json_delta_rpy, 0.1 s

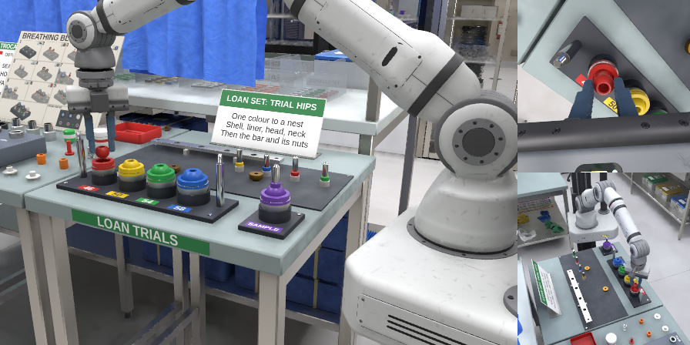R 723 166 82, 0 0 -100, -51 -86 0, 26. Camera -105 752 359, 57 -76 -32, -80 -60 2

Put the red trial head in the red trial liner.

{"arm": {"grip": 0.19}}
